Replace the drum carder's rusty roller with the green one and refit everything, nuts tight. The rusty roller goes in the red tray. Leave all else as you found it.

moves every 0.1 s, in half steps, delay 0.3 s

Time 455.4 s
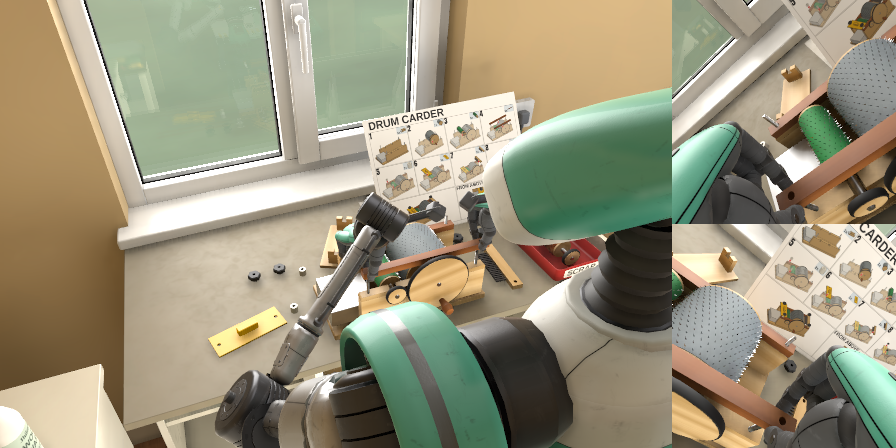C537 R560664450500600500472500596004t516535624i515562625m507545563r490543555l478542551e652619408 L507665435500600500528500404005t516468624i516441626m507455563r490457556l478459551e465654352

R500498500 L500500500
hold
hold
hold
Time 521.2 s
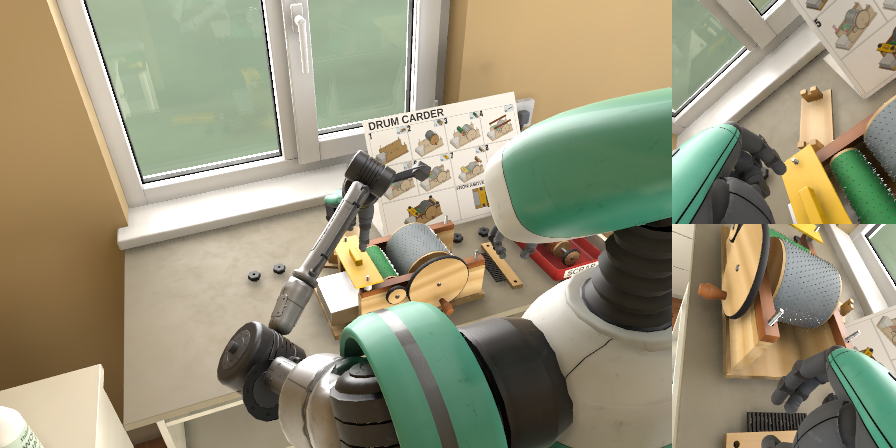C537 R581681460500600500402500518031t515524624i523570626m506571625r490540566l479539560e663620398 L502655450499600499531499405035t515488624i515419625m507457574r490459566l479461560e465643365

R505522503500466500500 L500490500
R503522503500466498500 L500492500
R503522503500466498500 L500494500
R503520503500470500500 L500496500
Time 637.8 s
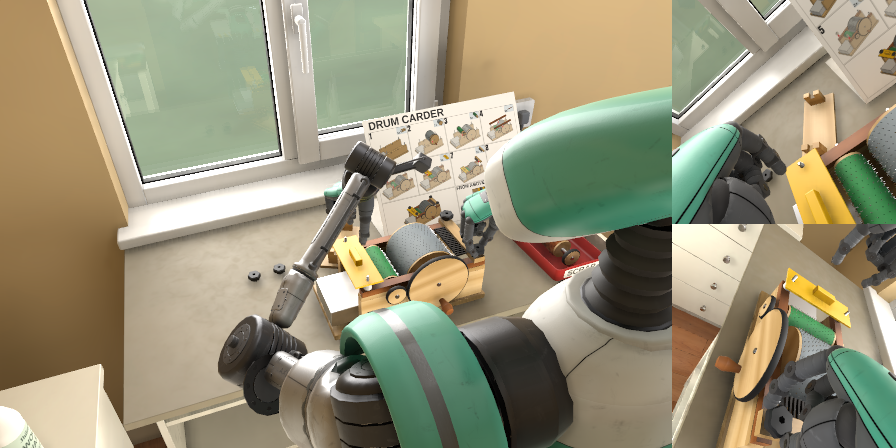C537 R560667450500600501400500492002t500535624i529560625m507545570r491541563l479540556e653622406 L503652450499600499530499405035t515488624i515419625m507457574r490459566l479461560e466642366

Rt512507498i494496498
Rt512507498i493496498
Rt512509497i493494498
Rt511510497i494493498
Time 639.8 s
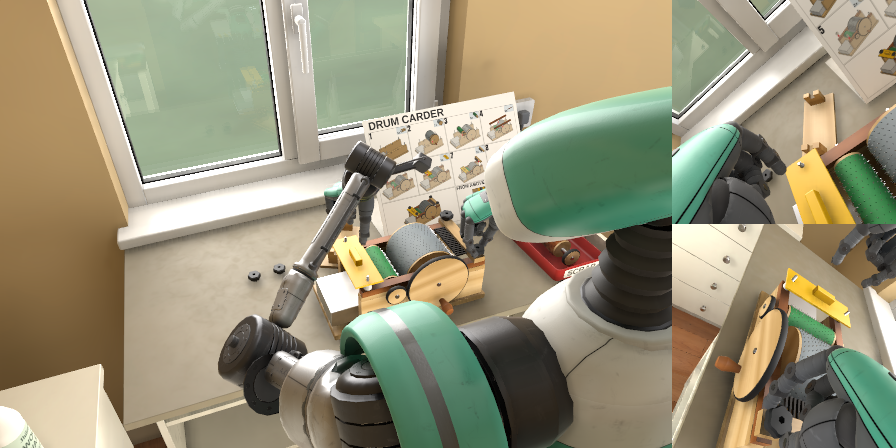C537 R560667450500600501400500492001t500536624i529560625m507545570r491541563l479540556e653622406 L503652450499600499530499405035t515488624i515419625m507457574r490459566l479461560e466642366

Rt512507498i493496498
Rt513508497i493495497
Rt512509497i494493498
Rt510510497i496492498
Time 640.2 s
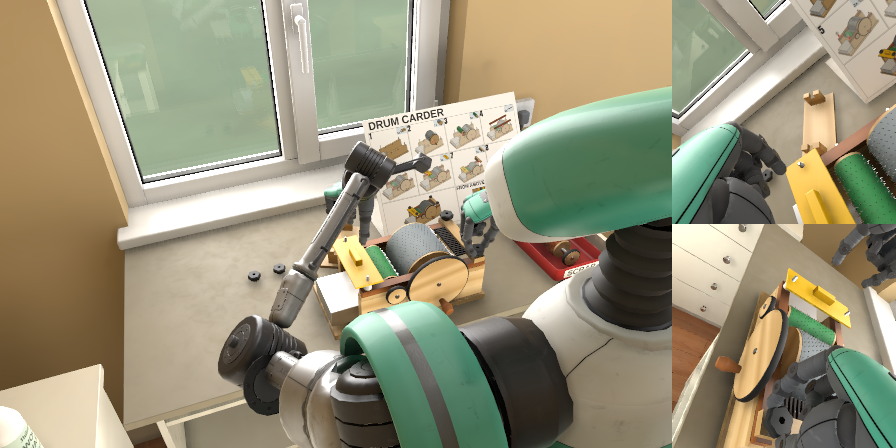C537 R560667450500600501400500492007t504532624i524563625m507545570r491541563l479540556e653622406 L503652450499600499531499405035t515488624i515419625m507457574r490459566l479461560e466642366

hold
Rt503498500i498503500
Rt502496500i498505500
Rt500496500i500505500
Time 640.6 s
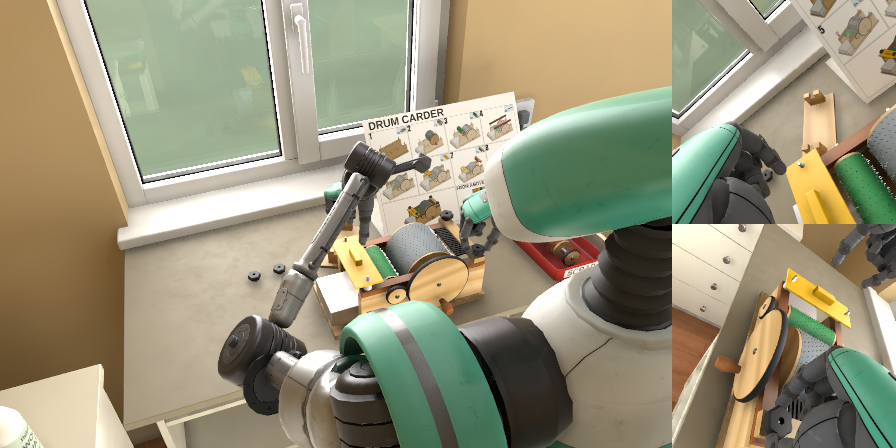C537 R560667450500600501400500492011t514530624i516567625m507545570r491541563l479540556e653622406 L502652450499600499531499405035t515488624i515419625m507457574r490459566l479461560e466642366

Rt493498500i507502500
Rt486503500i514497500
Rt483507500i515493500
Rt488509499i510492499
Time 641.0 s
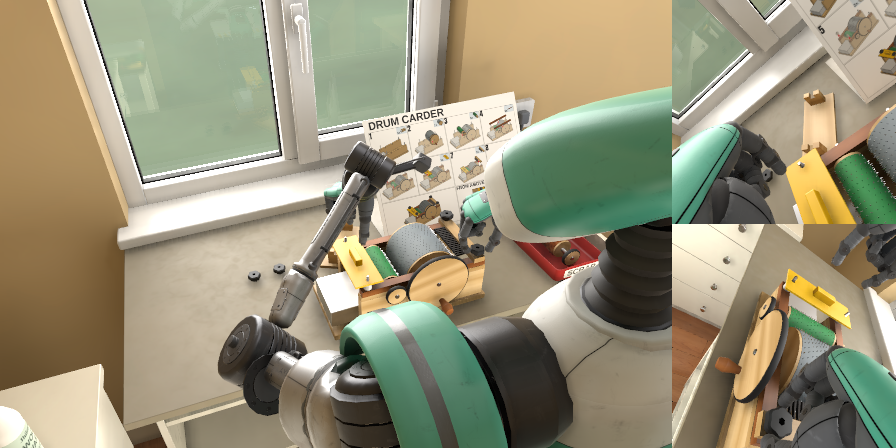C537 R560667449500600501400500492017t516526624i515572625m507545570r491541563l479540556e653622406 L503652450499600499531499405035t515488624i515419625m507457574r490459566l479461560e466642366

Rt497509499i502492499
Rt505510499i496491498
Rt509511499i494490498
Rt510507500i496494499
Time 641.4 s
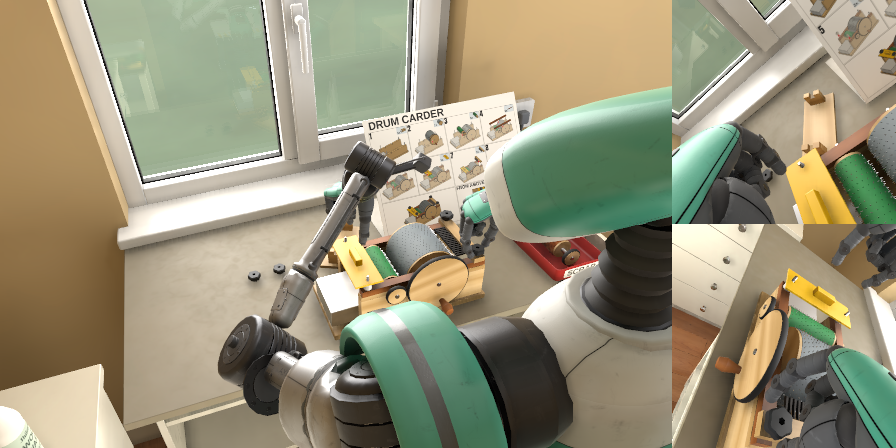C537 R560667450500600501400500492006t498533624i532564625m507545570r491541563l479540556e653622406 L503652450499600499531499405035t515488624i515419625m507457574r490459566l479461560e466642366

Ri496496499
Rt510506499i496496498
Rt511506498i495496498
Rt512507498i494496498
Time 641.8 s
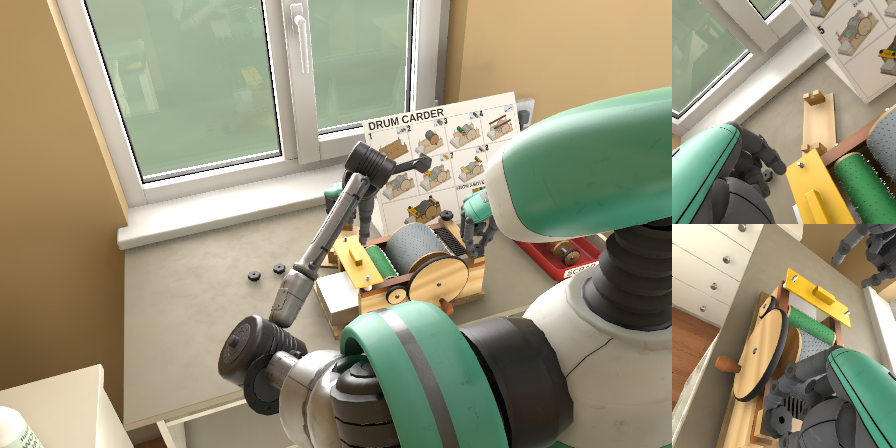C537 R560667450500600501400500492002t501535624i528560625m507545570r491541563l479540556e653621406 L503652450499600499530499405035t515488624i515419625m507457574r490459566l479461560e466642366

Rt512508497i493495498
Rt512509497i493494498
Rt511510497i494493498
Rt509511497
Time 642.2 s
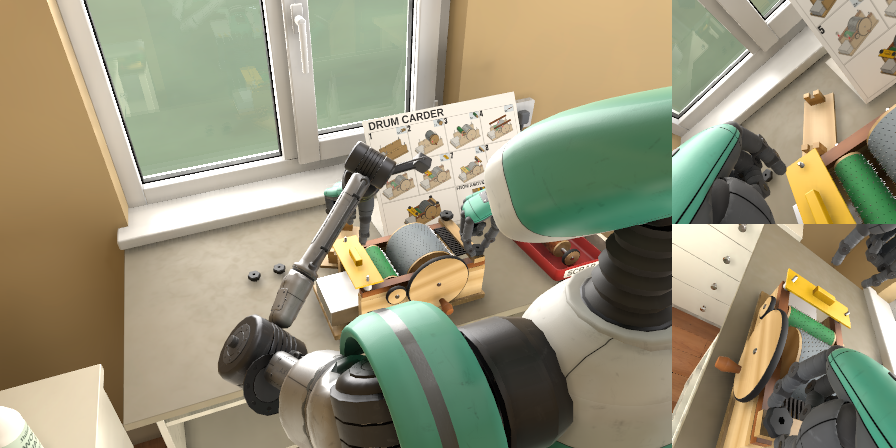C537 R560667450500600501400500492008t506531625i523564625m507545570r491541563l479540556e653622406 L503652450499600499531499405035t515488624i515419625m507457574r490459566l479461560e466642366

Rt504500500i497502500
Rt503497499i499505500
Rt501496500i499505500
Rt496497500i504503500
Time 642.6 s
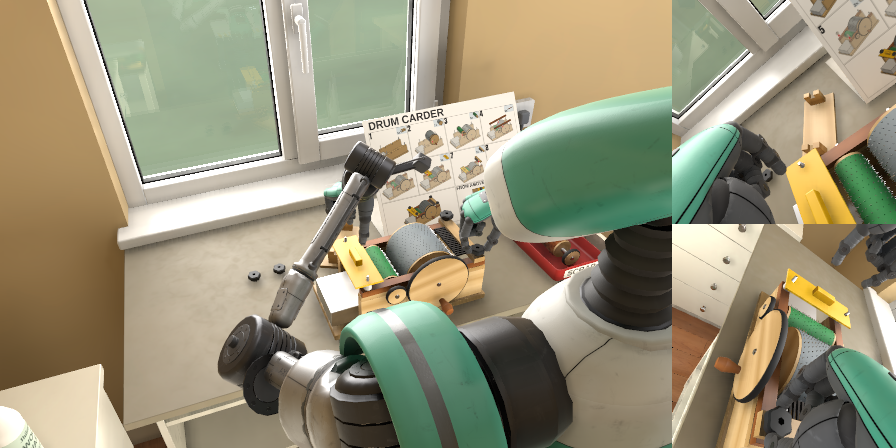C537 R560667450500600501400500492012t515529625i515567625m507545570r491541563l479540556e653622406 L502652450499600499531499405035t515488624i515419625m507457574r490459566l479461560e466642366

Rt488501500i511499500
Rt484506500i516495500
Rt486508500i514492500
Rt494509499i506492499
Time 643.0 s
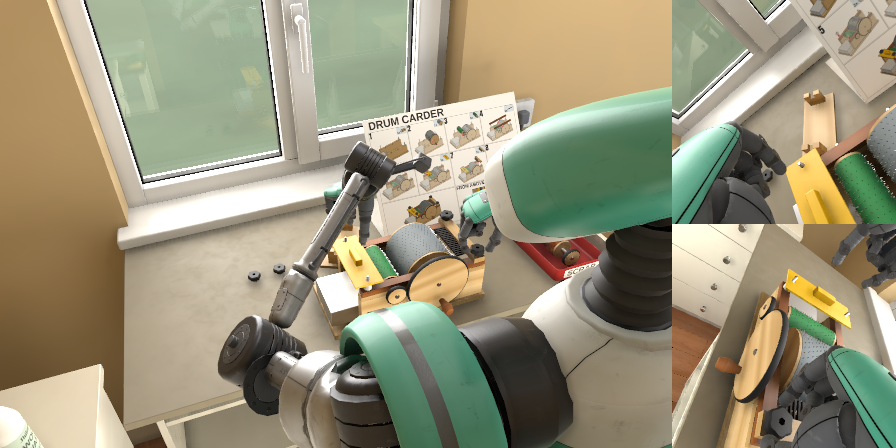C537 R560667449500600501400500492017t514526624i517572625m507545570r491541563l479540556e653622406 L503652450499600499531499405035t515488624i515419625m507457574r490459566l479461560e466642366

Rt502510499i498491498
Rt508511499i494490498
Rt510508500i495493499
Ri496495499
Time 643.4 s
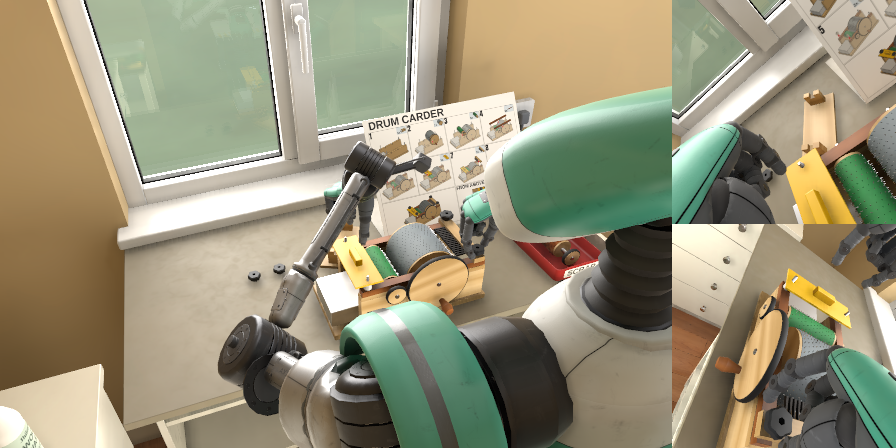C537 R560667450500600501400500492005t498534624i532563625m507545570r491541563l479540556e653622406 L503652450499600499531499405035t515488624i515419625m507457574r490459566l479461560e466642366

Rt509506499i496496498
Rt510506498i495496498
Rt511507498i494496498
Rt512507497i493496498
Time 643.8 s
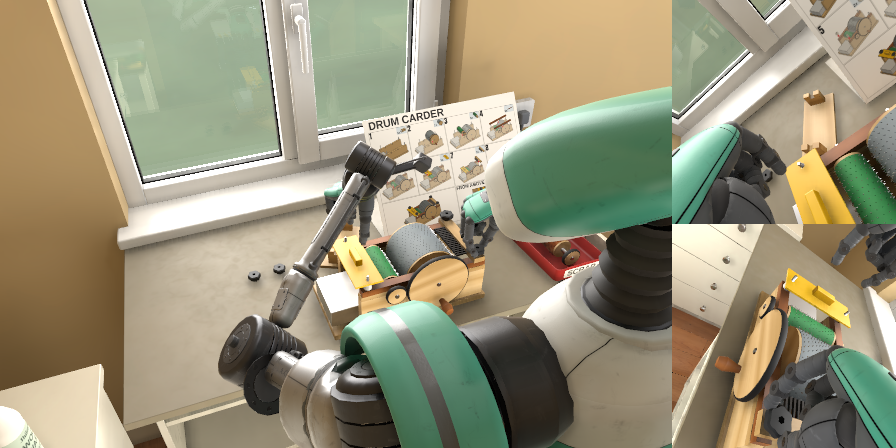C537 R560667450500600501400500492003t501534625i528560625m507545570r491541563l479540556e653622406 L503652450499600499530499405035t515488624i515419625m507457574r490459566l479461560e466642366

Rt512509497i493495498
Rt512510497i494493498
Ri496492498
Rt505501500i497501500
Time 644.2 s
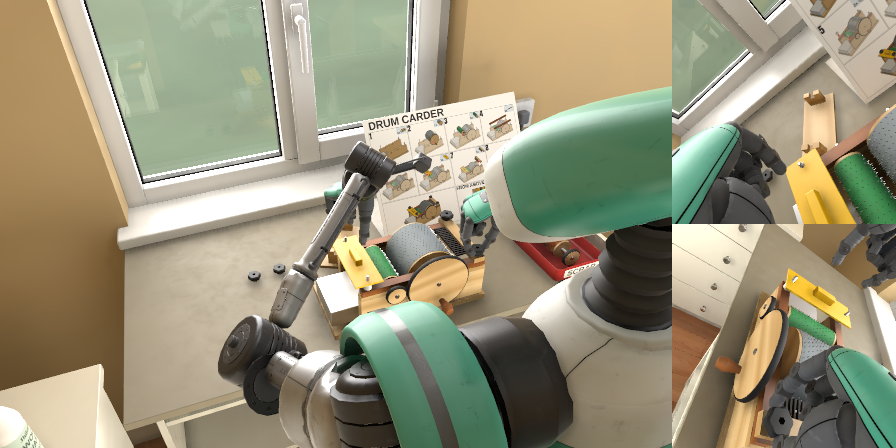C537 R560667450500600501400500492010t509530624i520565625m507545570r491541563l479540556e653622406 L503652450499600499531499405035t515488624i515419625m507457574r490459566l479461560e466642366

Rt503498499i498504500
Rt502496499i499505500
Rt498497500i501504500
Rt491499500i508501500
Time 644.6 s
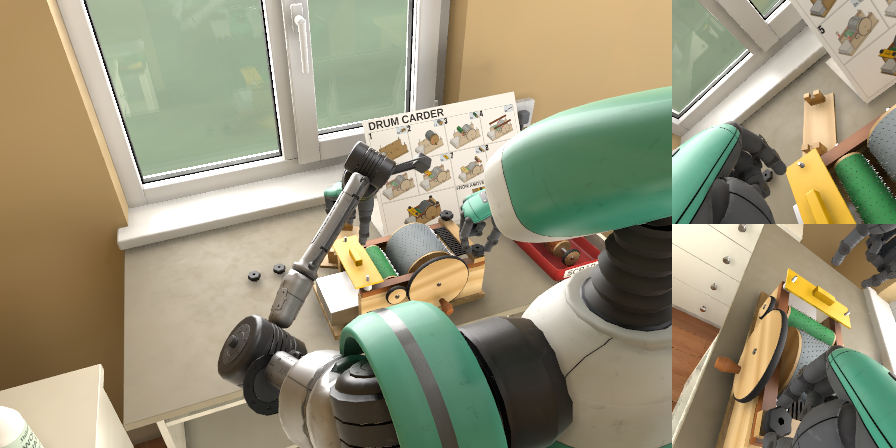C537 R560667450500600501400500492012t515529625i515568625m507545570r491541563l479540556e653622406 L502652450499600499531499405035t515488624i515419625m507457574r490459566l479461560e466642366

Rt484504500i514496500
Rt484508500i515492500
Rt490509500i509492500
Rt499509500i501492499
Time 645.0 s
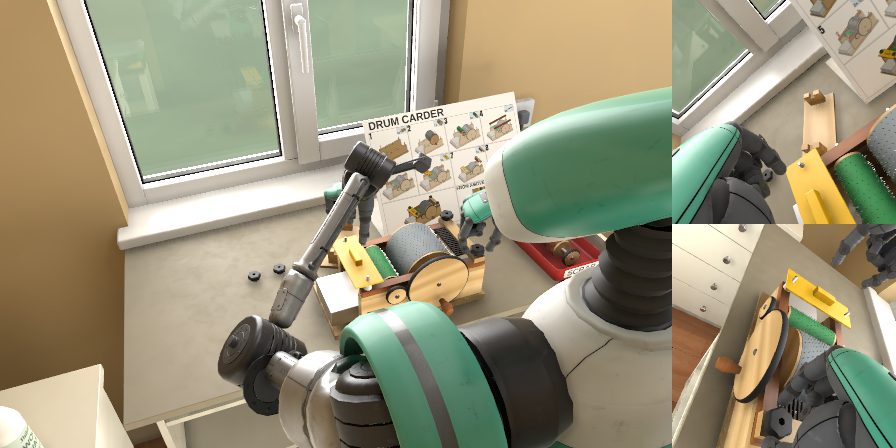C537 R560667449500600501400500492016t507527624i523571626m507545570r491541563l479540556e653622406 L503652450499600499531499405035t515488624i515419625m507457574r490459566l479461560e466642366

Rt507511499i496490498
Rt509511498i494490497
Rt510507499i496495498
Ri496496498
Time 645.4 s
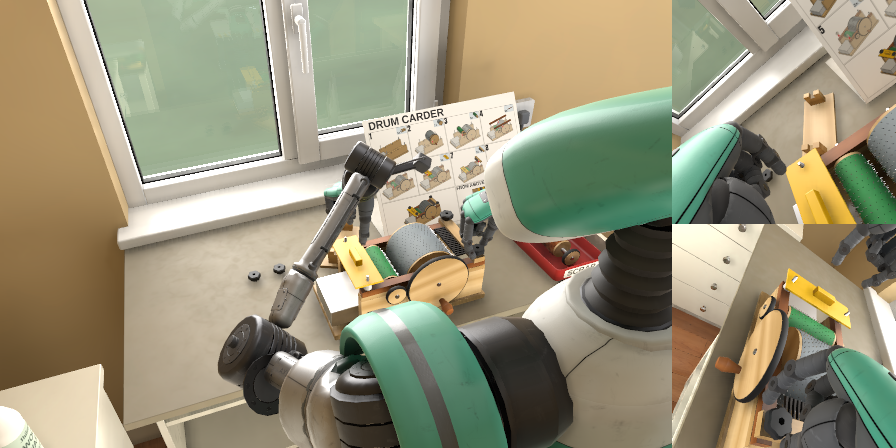C537 R560667450500600501400500492002t499535625i530560625m507545570r491541563l479540556e653622406 L503652450499600499531499405035t515488624i515419625m507457574r490459566l479461560e466642366

Rt510506499i495496498
Rt511506498i494496498
Rt512507498i493496498
Rt512508497i493495498
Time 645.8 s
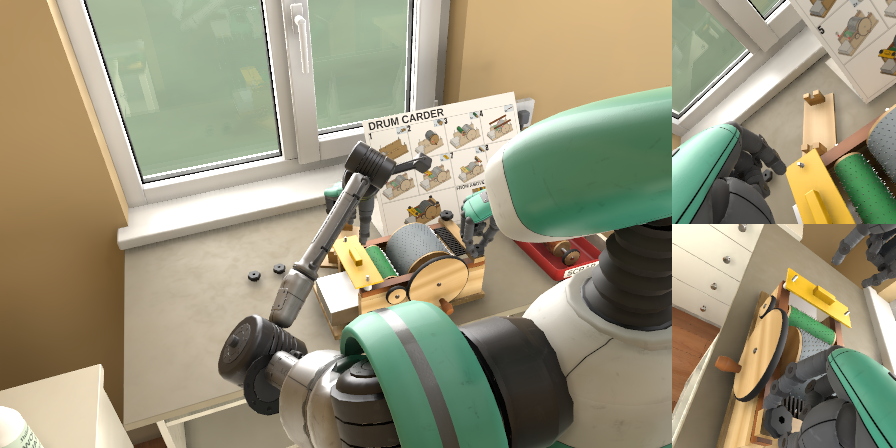C537 R560667450500600501400500492003t501534624i528561625m507545570r491541563l479540556e653622406 L503652450499600499530499405035t515488624i515419625m507457574r490459566l479461560e466642366

Rt512509497i494494498
Rt510510497i495492498
Rt509511497
Rt504499500i498502500
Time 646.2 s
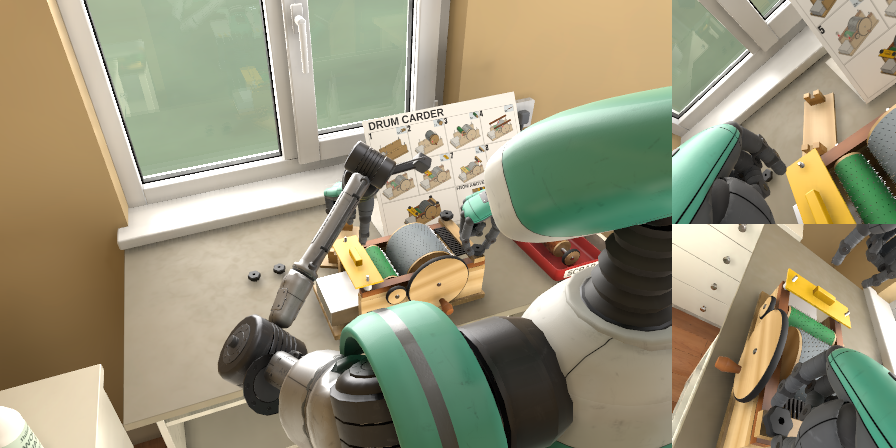C537 R560667450500600501400500492010t509530624i520566625m507545570r491541563l479540556e653622406 L502652450499600499531499405035t515488624i515419625m507457574r490459566l479461560e466642366

Rt502496500i499505500
Rt500496500i500505500
Rt494498500i505503500
Rt487502500i512498500
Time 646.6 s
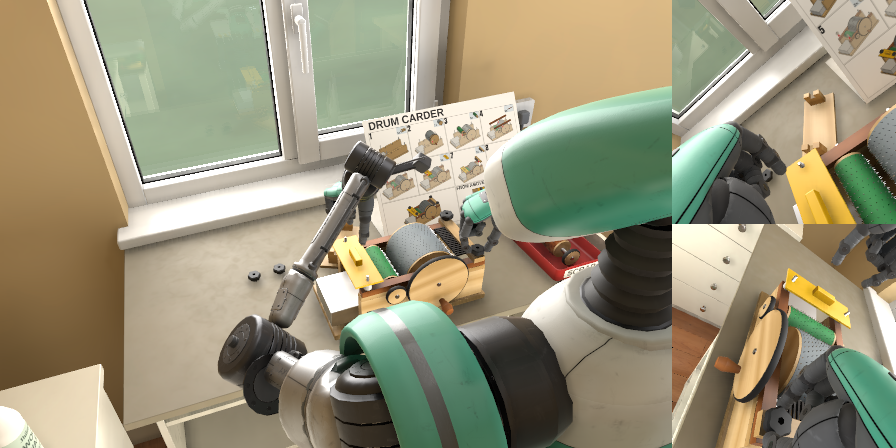C537 R560667450500600501400500492014t516528624i515569625m507545570r491541563l479540556e653622406 L503652450499600499531499405035t515488624i515419625m507457574r490459566l479461560e466642366

Rt484507500i516494500
Rt487509500i512492500
Rt496509499i505492499
Rt504510499i497491499
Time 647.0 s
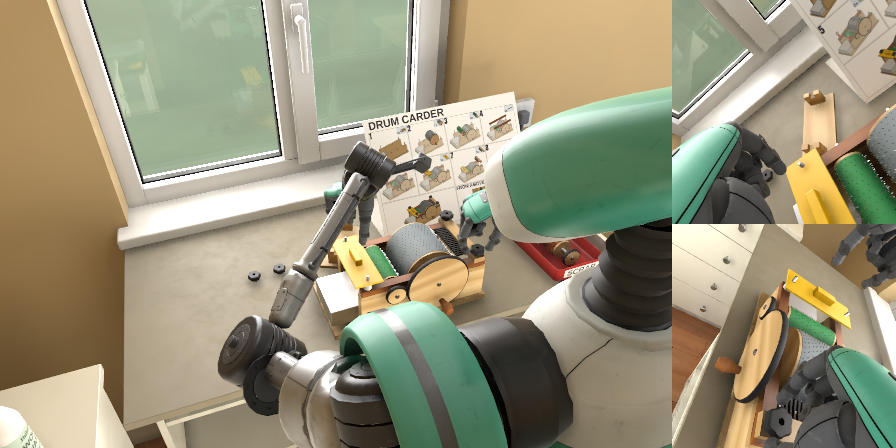C537 R560667449500600501400500492016t507527625i523571625m507545570r491541563l479540556e653622406 L503652450499600499531499405035t515488624i515419625m507457574r490459566l479461560e466642366

Rt508511499i494490498
Rt509507500
Rt509506499i496495498
Rt510506499i495496498
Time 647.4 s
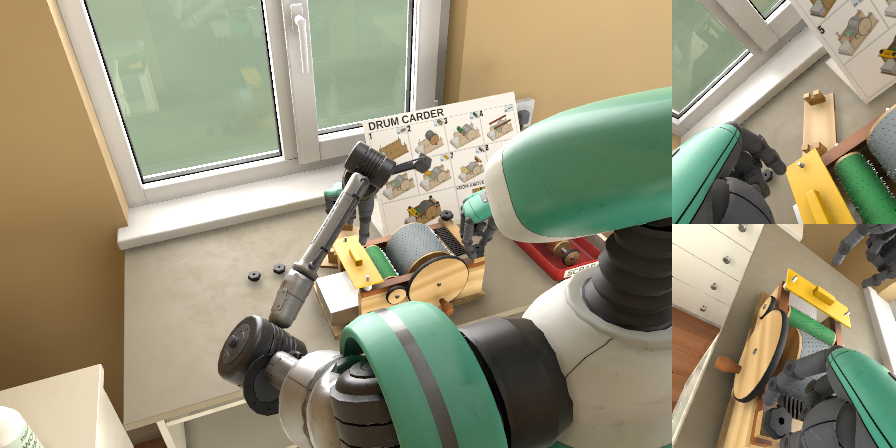C537 R560667450500600501400500492001t499536624i530560625m507545570r491541563l479540556e653622406 L503652450499600499530499405035t515488624i515419625m507457574r490459566l479461560e466642366

Rt511506498i495496498
Rt512507498i494496498
Rt512507498i493495498
Rt512508497i493494497
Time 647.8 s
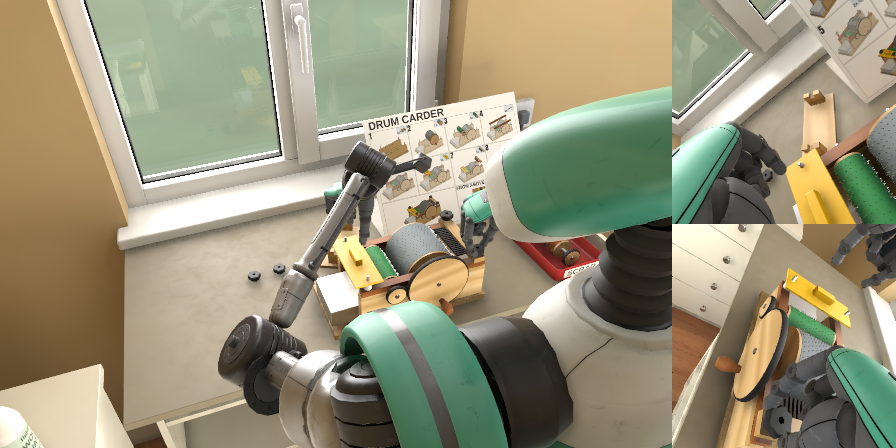C537 R560667450500600501400500492004t502534624i527562625m507545570r491541563l479540556e653622406 L503652450499600499531499405035t515488624i515419625m507457574r490459566l479461560e466642366

Rt511510497i494493498
Rt510511497
Rt505500499i498502500
Rt503497499i499504500
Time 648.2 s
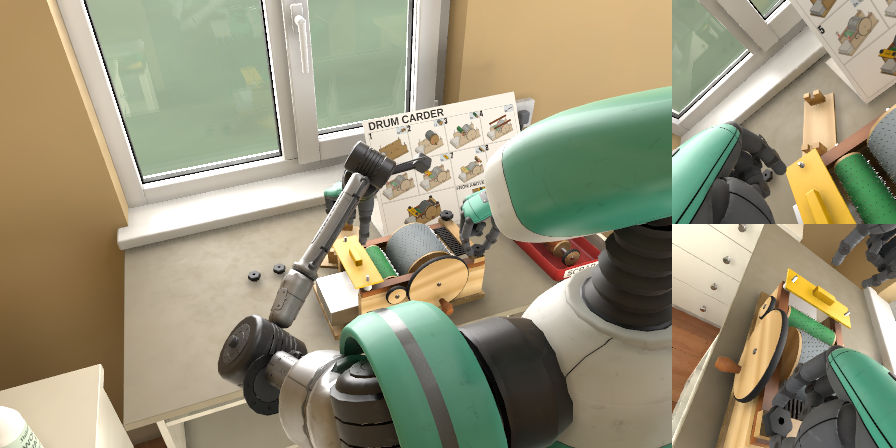C537 R560667450500600501400500492010t511530624i518566625m507545570r491541563l479540556e653622406 L502652450499600499531499405035t515488624i515419625m507457574r490459566l479461560e466642366

Rt502496500i499505500
Rt497497500i503503500
Rt489500500i509500500
Rt484505500i515495500
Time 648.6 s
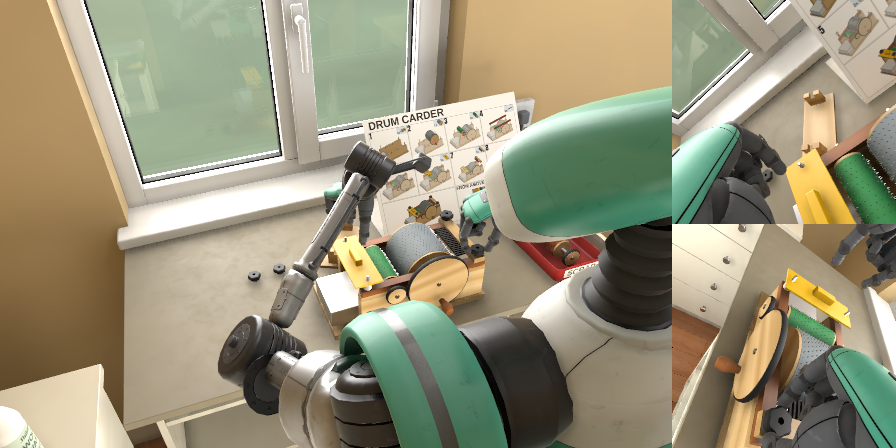C537 R560667449500600501400500492015t517527624i515571625m507545570r491541563l479540556e653622406 L503652450499600499531499405035t515488624i515419625m507457574r490459566l479461560e466642366

Rt484508500i514492500
Rt492509500i508492500
Rt501510500i500491499
Rt507511499i494490498
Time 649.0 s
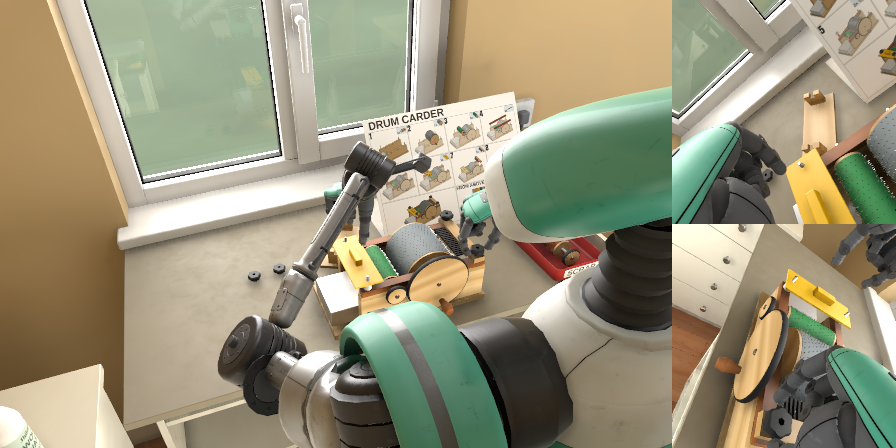C537 R560667450500600501400500492013t503528624i527569626m507545570r491541563l479540556e653622406 L503652450499600499531499405035t515488624i515419625m507457574r490459566l479461560e466642366

Rt509510499i494491498
Rt509506499i496495498
Rt510505499i496496498
Rt511506499i495496498
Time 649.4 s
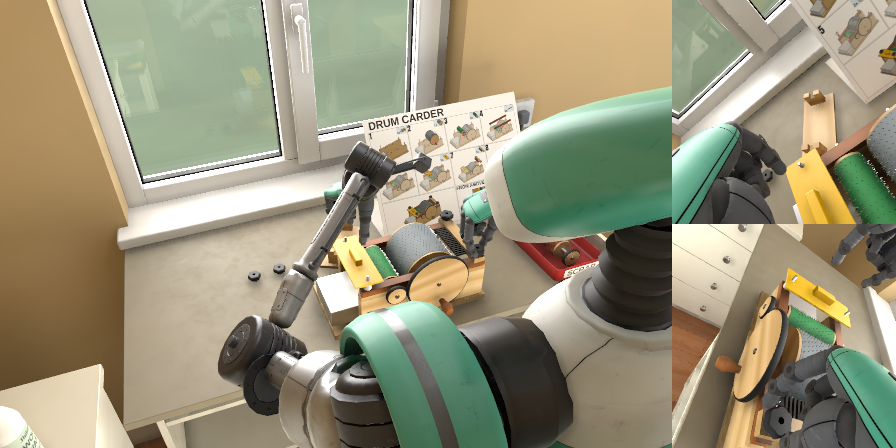C537 R560667450500600501400500492001t499536624i529559625m507545570r491541563l479540556e653622406 L503652450499600499530499405035t515488624i515419625m507457574r490459566l479461560e466642366

Rt511506498i494496498
Rt512507498i493496498
Rt512508497i493495497
Rt512509497i494494498
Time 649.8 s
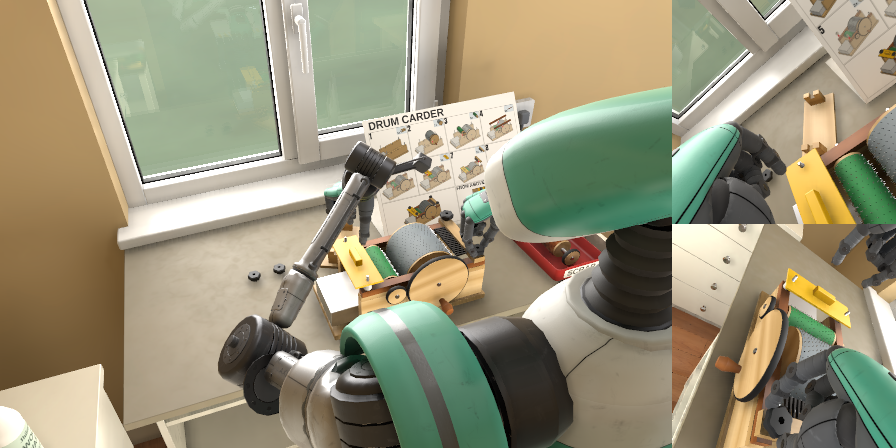C537 R560667450500600501400500492005t503533624i526562625m507545570r491541563l479540556e653622406 L503652450499600499531499405035t515488624i515419625m507457574r490459566l479461560e466642366

Rt510510497i495492498
hold
Rt503498500i498503500
Rt502496500i499505500
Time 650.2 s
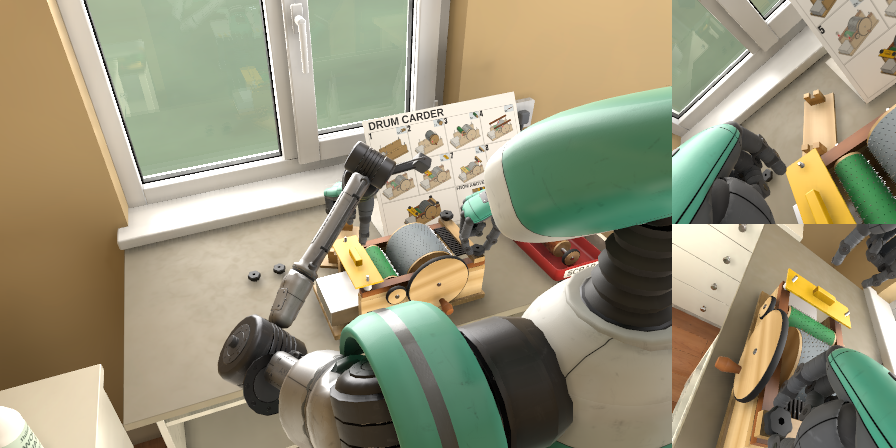C537 R560667450500600501400500492011t512530624i517567625m507545570r491541563l479540556e653622406 L502652450499600499531499405035t515488624i515419625m507457574r490459566l479461560e466642366

Rt500496500i501505500
Rt493498500i507502500
Rt485503500i513497500
Rt483507500i515493500
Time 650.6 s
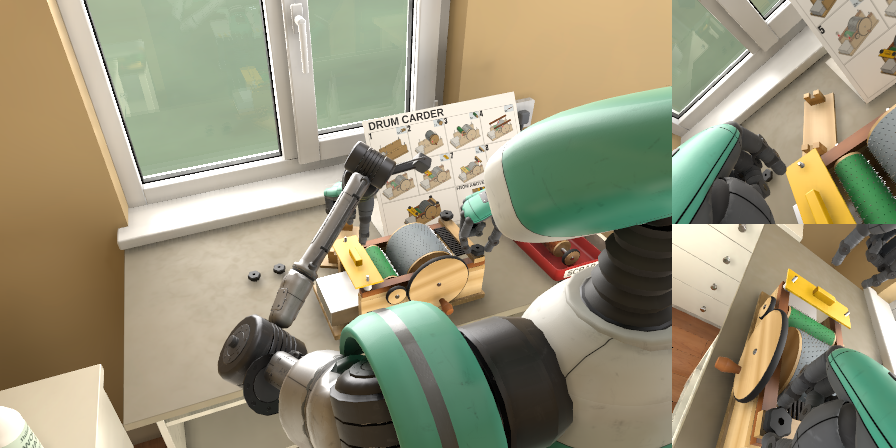C537 R560667449500600501400500492015t516527624i514570625m507545570r491541563l479540556e653622406 L503652450499600499531499405035t515488624i515419625m507457574r490459566l479461560e466642366

Rt489509499i511492499
Rt498509499i503492499
Rt505510499i496491498
Rt509511499i494490498
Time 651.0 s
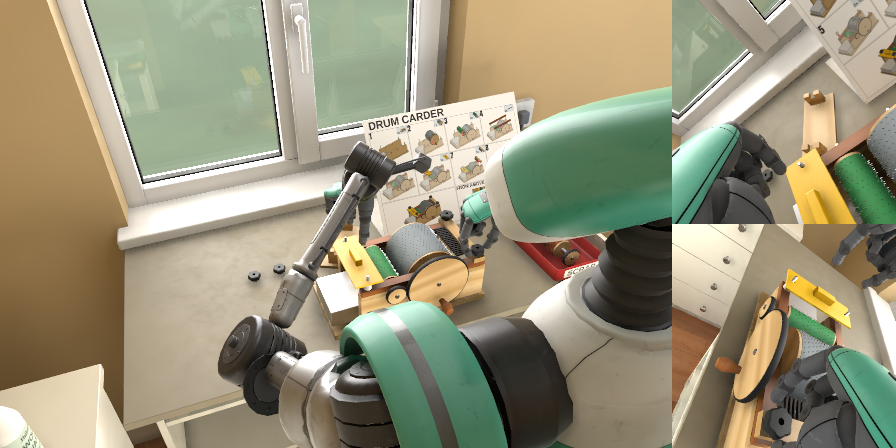C537 R560667450500600501400500492011t500530625i530567625m507545570r491541563l479540556e653622406 L503652450499600499531499405035t515488624i515419625m507457574r490459566l479461560e466642366

Rt509507500i496494499
hold
Rt508507499i496495498
Rt508507499i496496498
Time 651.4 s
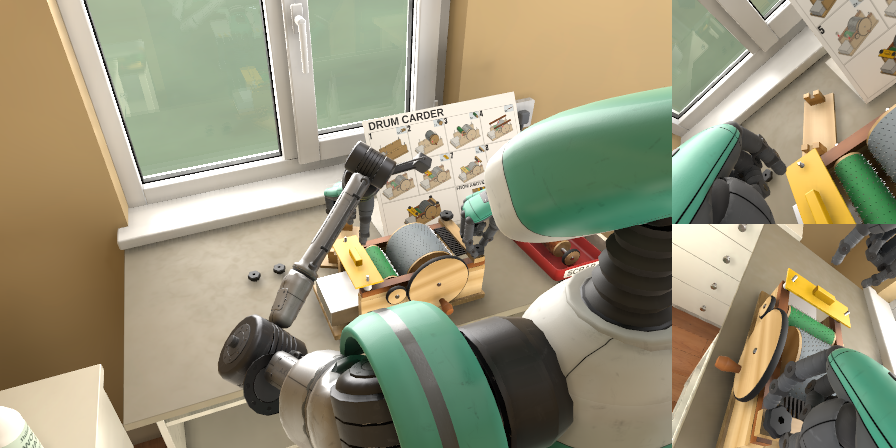C537 R560667450500600501400500492002t501535624i529560625m507545570r491541563l479540556e653622406 L503652450499600499530499405035t515488624i515419625m507457574r490459566l479461560e466642366

Rt509507499i496496498
hold
Rt509507498i496496498
Rt509508498
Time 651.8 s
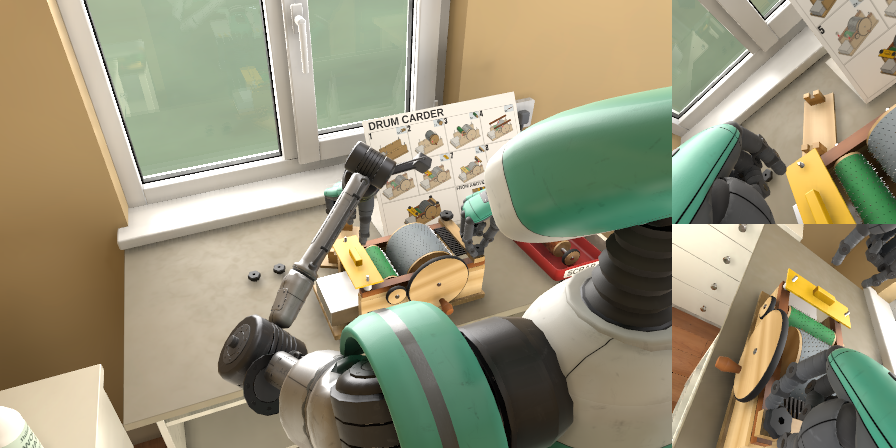C537 R560667450500600501400500492004t502533624i527561625m507545570r491541563l479540556e653622406 L503652450499600499531499405035t515488624i515419625m507457574r490459566l479461560e466642366

Rt509508498
Rt501500500i500503501
Rt499498500i502506501
Rt498497500
